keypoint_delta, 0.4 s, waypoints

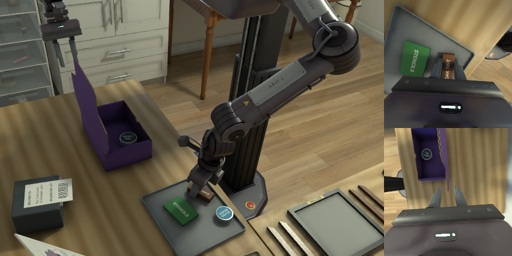R -339 592 1028, 21 93 -31, -87 4 -48, 31. L 71 803 721, -18 98 12, 55 0 84, 27. Base. Camera 1623, 4 63 78, 100 -7 0

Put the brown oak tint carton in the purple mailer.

R500500500 L501466500495499496501499503 B500500500
